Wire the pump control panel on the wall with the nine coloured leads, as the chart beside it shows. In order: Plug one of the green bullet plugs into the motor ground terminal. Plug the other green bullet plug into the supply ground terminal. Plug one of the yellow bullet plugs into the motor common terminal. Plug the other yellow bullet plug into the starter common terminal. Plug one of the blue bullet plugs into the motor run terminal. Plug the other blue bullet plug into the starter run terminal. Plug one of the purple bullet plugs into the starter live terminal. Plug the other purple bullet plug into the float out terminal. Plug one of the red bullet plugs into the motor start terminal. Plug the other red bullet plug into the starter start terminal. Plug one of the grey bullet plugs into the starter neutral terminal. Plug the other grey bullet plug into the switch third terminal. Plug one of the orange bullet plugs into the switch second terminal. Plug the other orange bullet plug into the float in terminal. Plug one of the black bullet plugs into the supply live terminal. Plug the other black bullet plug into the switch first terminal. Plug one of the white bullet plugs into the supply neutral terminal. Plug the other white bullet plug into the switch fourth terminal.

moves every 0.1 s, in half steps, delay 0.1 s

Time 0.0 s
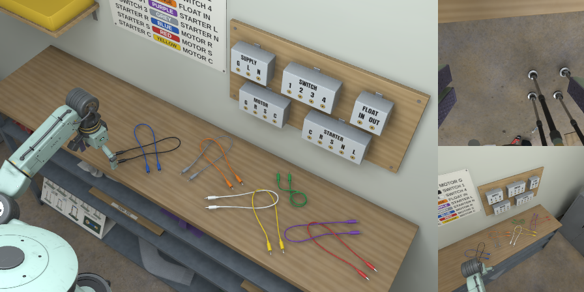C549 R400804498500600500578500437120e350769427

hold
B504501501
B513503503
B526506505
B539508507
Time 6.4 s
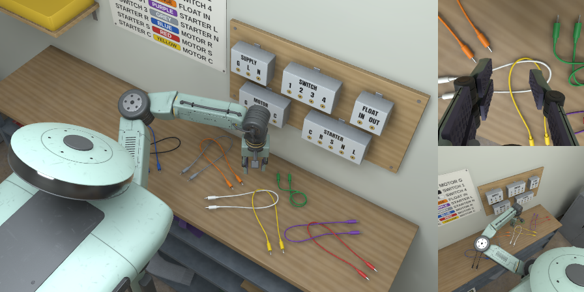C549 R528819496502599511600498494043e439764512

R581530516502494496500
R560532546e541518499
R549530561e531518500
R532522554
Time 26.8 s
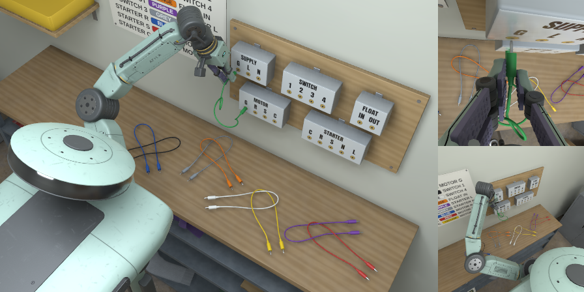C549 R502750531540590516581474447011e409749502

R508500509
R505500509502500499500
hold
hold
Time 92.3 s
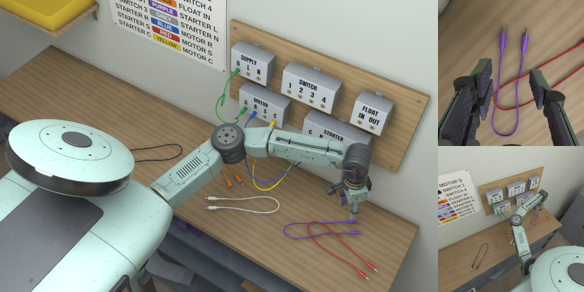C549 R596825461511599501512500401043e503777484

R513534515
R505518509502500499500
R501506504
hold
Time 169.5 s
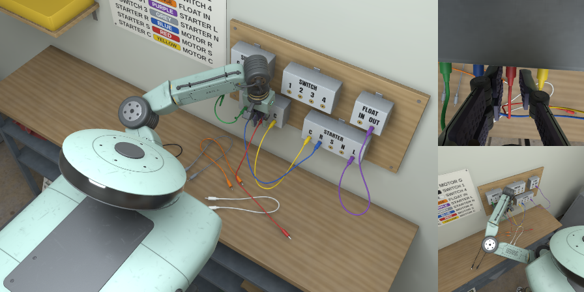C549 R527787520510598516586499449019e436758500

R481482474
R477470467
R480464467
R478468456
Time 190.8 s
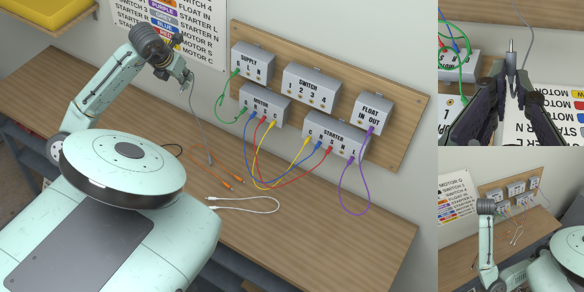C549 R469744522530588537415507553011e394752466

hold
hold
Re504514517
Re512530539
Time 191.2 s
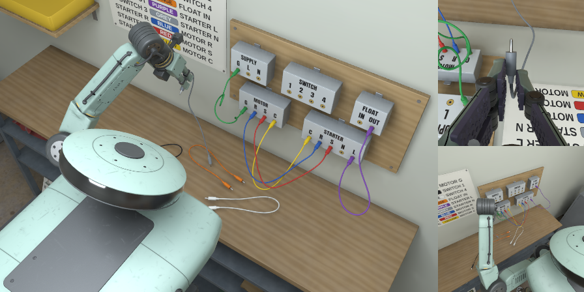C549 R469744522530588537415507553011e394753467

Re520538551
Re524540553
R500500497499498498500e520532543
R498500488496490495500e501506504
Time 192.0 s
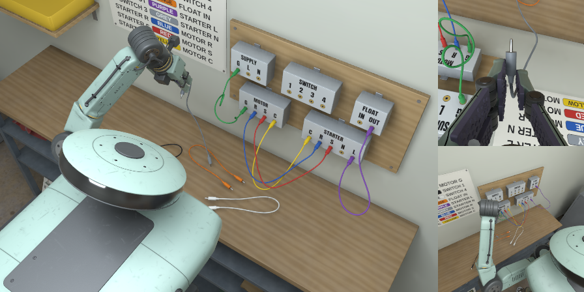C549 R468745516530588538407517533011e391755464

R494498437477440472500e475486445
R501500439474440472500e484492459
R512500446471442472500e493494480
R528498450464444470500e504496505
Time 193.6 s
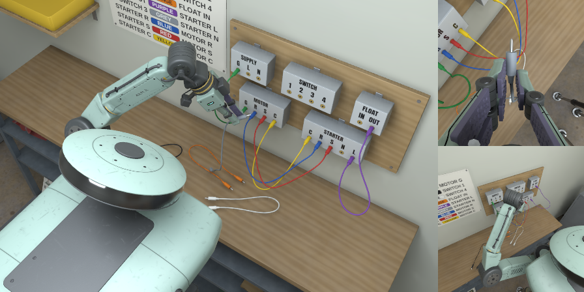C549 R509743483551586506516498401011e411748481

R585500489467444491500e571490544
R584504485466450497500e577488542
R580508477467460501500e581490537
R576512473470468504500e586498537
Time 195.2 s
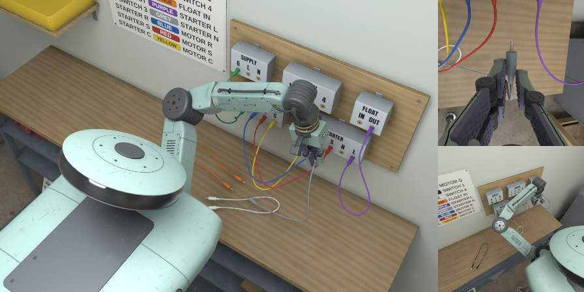C549 R563773466527596501580479444011e473751499

R540552519504498505500
R541546531
R538536536
R534528537
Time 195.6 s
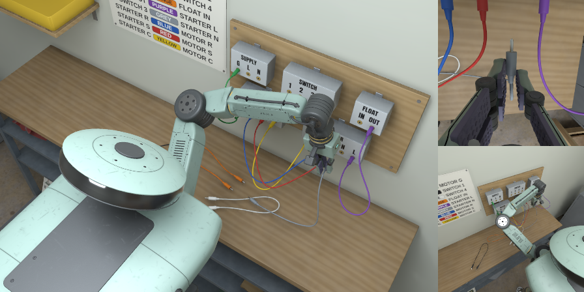C549 R572783471523597504581483445011e479755500

R527518529
R518510521502500499500
R510504512
R505500506
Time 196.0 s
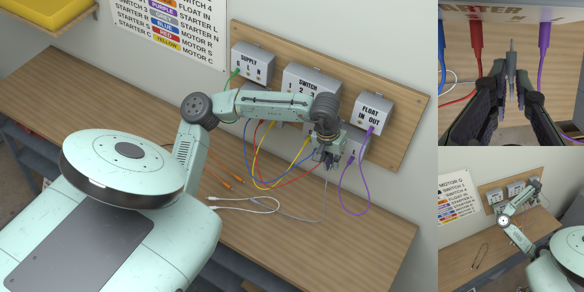C549 R577787476524597504581483444011e482757501

R501500502
hold
hold
hold
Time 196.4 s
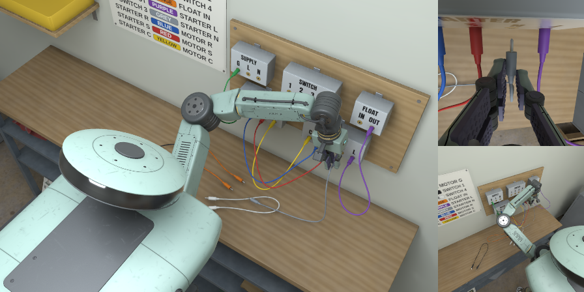C549 R578787477524597505581483444011e482757501

hold
R501500502
R504500505
R506500508
R508500509
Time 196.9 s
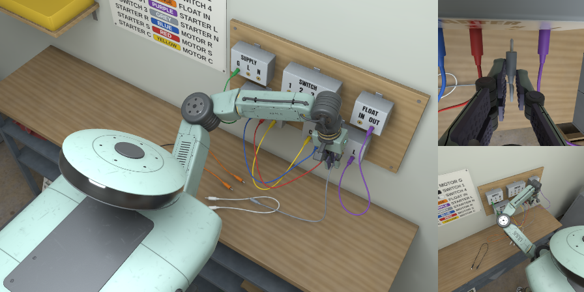C549 R578787477524597505581483444011e482757501

R506500510
R505500509502500499500e499494498
R505500509
R506498510
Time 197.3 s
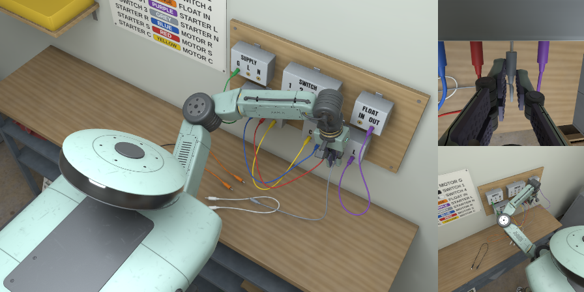C549 R579787479524597505581483444011e482757500

R508498509502498499500
R506500508
hold
hold
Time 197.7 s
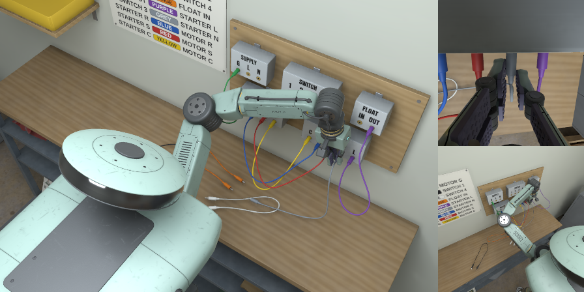C549 R580787480524597505582483445011e483757500

hold
R505500506
R505500509
R509500514
R511500517
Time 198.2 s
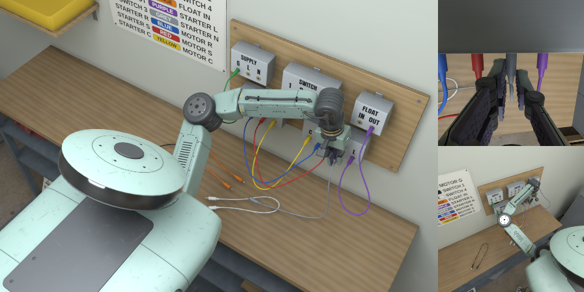C549 R580787480524597505582483445011e483757500

R513500518503500497500
R513502518
R511502517
R513502518
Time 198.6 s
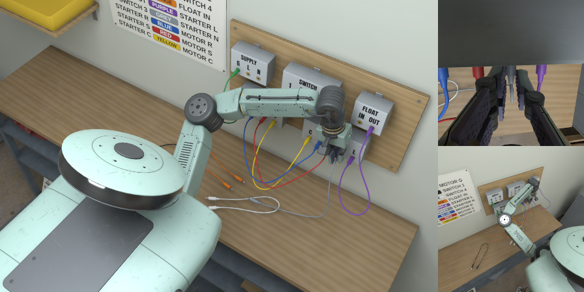C549 R581787482523597505581483444011e484757500

hold
R510502515
R506504510
R505504509
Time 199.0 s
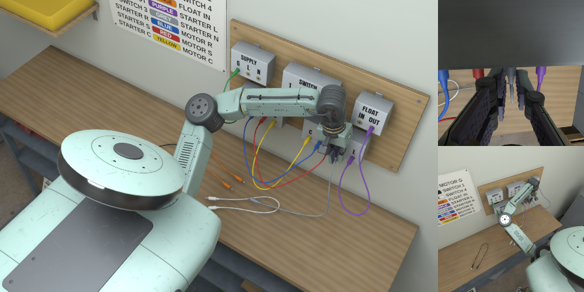C549 R581787482523597504581483444011e484757500

R505502506
hold
hold
R504502505
R501502502
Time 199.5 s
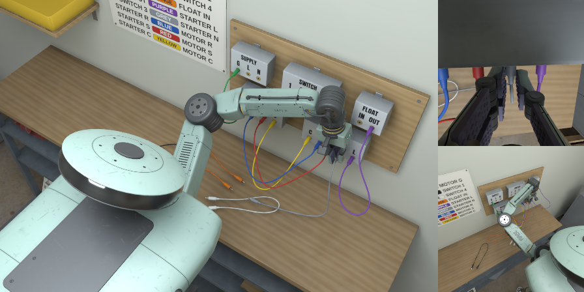C549 R581787482524597505581483444011e484757500

R500502500
R499502498502500499510
R499502498500500500508
hold
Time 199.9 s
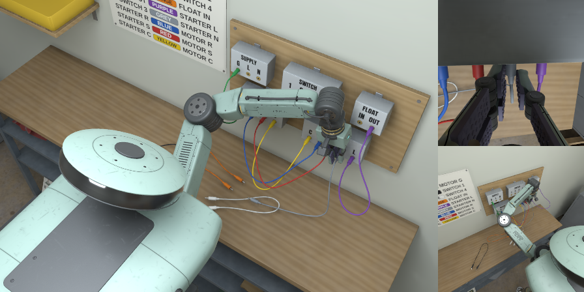C549 R581787482525597506581483444016e483757500

R500500500
hold
hold
R484492477e487488497
R465484456e477482498
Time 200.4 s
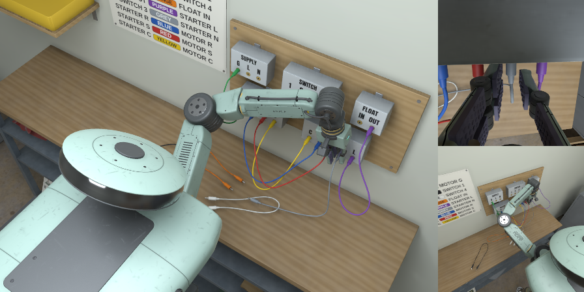C549 R580787480524597506581483444019e483756500

R451472439e473476496
R446466433e474474493
R444470424e475474492
R443478420e484480493
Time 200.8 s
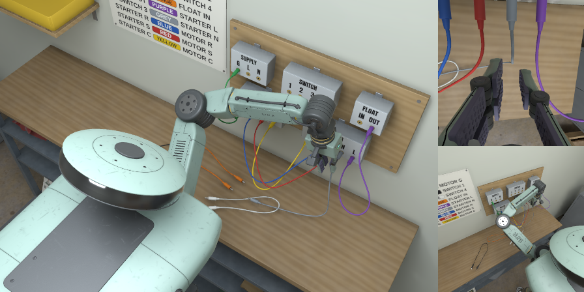C549 R569780466525597506581483444019e477751499

R448488423497500503500e503504503
R459498433e515516506
R465502440497500503500
R468502446498500504500
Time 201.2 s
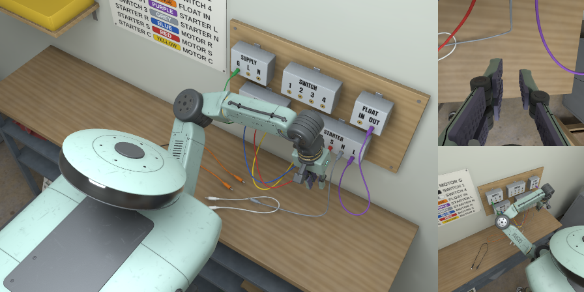C549 R559779451524597505582483445019e477752499

R482502466
R495502488497500503500
R502502499
hold
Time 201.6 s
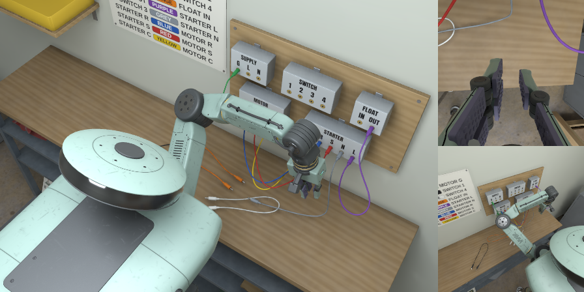C549 R557779446523597504582483445019e478751499

hold
hold
hold
B500494500
B500485500
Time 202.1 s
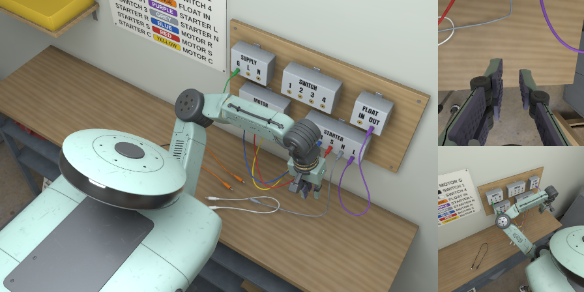C549 R557779446523597504582483445019e479751498

B501476500
B501473500
B501476500
B500484500
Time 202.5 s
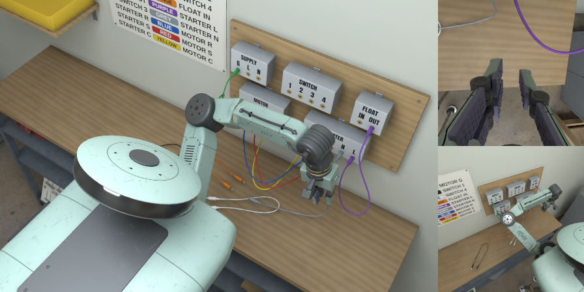C549 R566780440522597504582484445019e488751493

hold
hold
hold
hold
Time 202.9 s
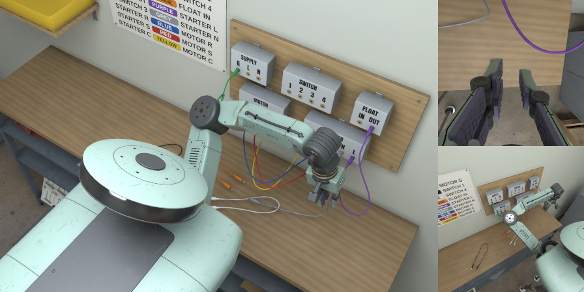C549 R567779439523597504582483445019e489751492

hold
hold
hold
R483500511498490501500
R464504525495478504500
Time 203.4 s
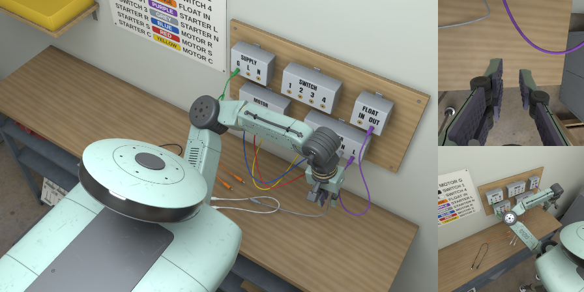C549 R567779440522597504582483446019e487751492

R434512545491460505500
R411520559488446507500
R395524570489434509500e376512508
R391528573491432511523e372512498
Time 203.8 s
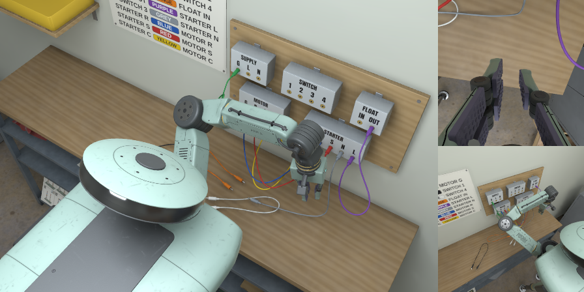C549 R551783450517598504596484477019e467754495

R401542565492432512500e382516490
R410562555492430512500
R426588539493430514500
R439606527494430515500
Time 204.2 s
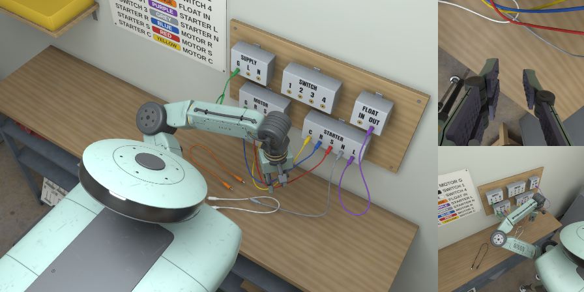C549 R531794463508600504596492528036e444759492

R445620518496430514500
R449618511496436514500
R459614511497440513500
R478606514500448513500
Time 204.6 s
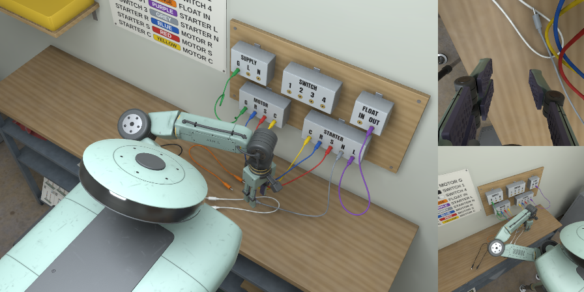C549 R519819467495600501570503571042e435762490

R503590526504460507500e523504512
R525574539505470503500e534506519
R538546554507482499500e534510519
R542522559507492496500e528512515
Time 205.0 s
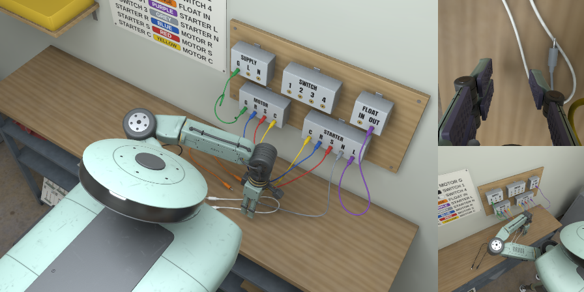C549 R521838473490599501547504588042e441764493

R533510548506498495500e519508510
R520502530e509502505
R510498515
hold
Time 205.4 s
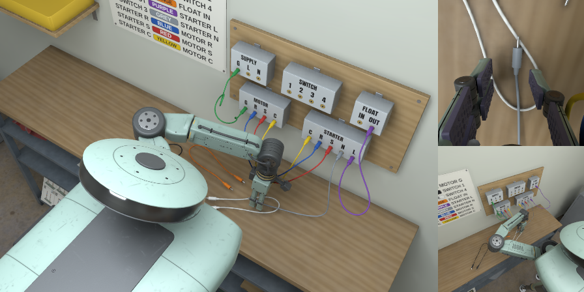C549 R527840482492600504545501589042e444765495

hold
hold
R498508501502502499477
R497516503502506499500
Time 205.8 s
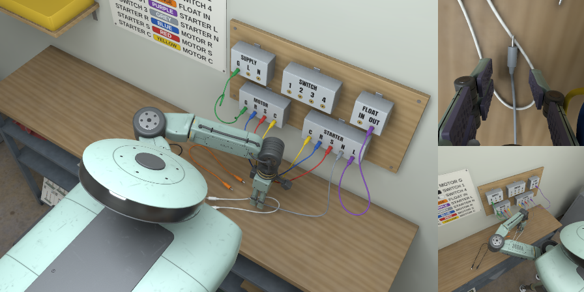C549 R527840483492600504546500589042e444765495

R497524503
R498530501500504500500
R498526501
R500514500
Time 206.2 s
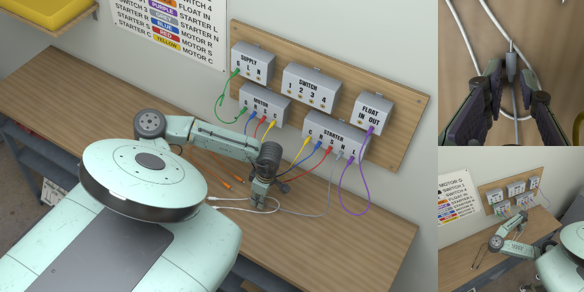C549 R527846483493600505549500587019e443768496

hold
R500504500
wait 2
R500504500500500500481
hold
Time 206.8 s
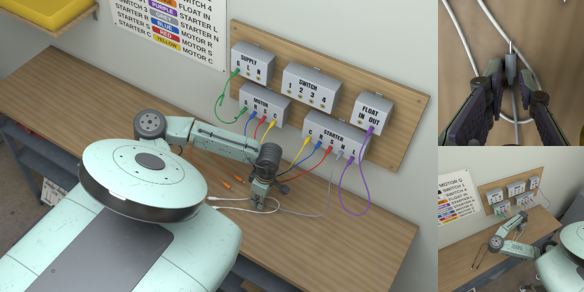C549 R526846483493600505549499587019e443769496

hold
hold
hold
hold
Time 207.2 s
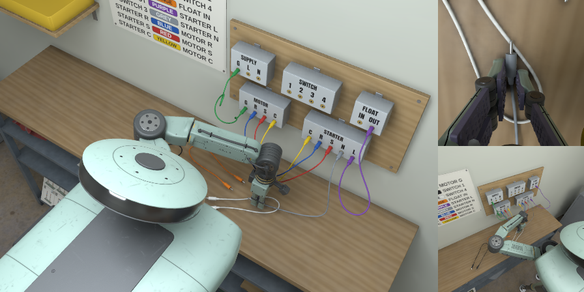C549 R526846483493600505549500587011e443769496

hold
hold
R499494498
R495484491
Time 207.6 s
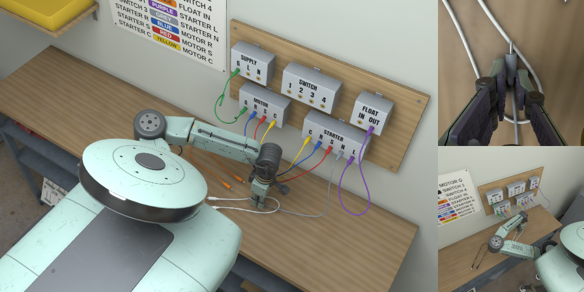C549 R526846483493600505549499587011e443769496

R482474473
R468466456499504498500
R462452446497516497500e455478475
R465434446495532494500e449480470
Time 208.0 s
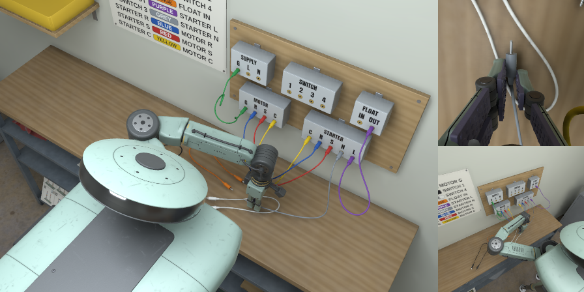C549 R521838475495600505554499584011e437765492

R478408461492548491500
R493388480493558488500
R510378494494562487500
R521378500494564487500
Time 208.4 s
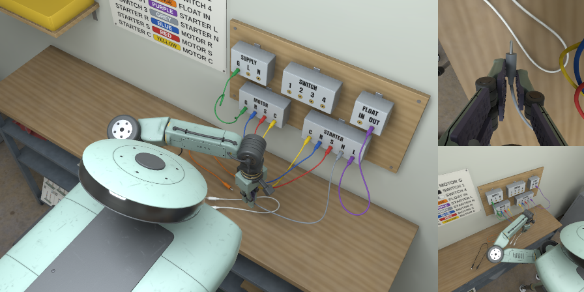C549 R519815469505600501582495557011e428765487

R523376502496564485500
R523376499499564483500
R521374498503564482500e528482508
R521372498505564481500e521460498
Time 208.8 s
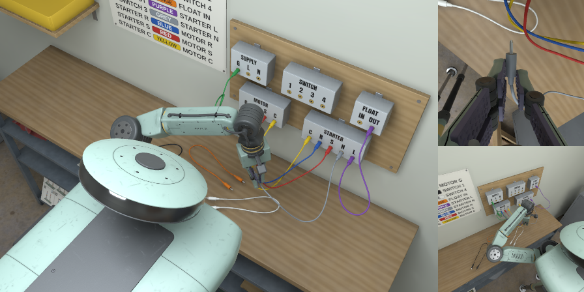C549 R523788469517598496598484513011e432765490

R521374498507562481500e531466503
R521372498509564479500e548480514
R524376501509562479500e557480515
R528380505508558478500e543462501
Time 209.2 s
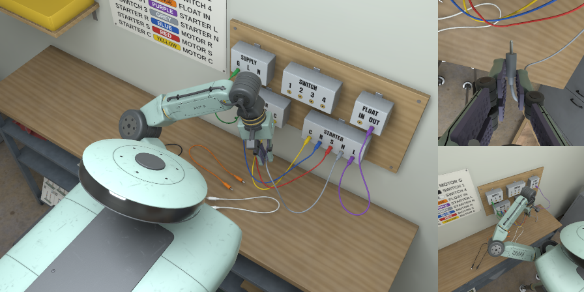C549 R528761469528596491590470468011e441759491

R541400521507544481500e541458496
R553428539506528485500e552470503
R566458560502516490500e560484509
R566488570e556492510
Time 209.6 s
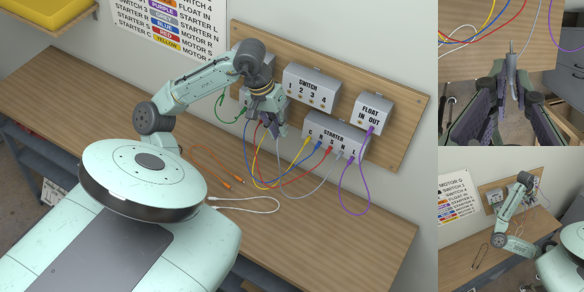C549 R538745476535593487576463447011e452752492

R559508570e547500510
R550520565503500500500
R540522557504500502500
R533518545504498502500
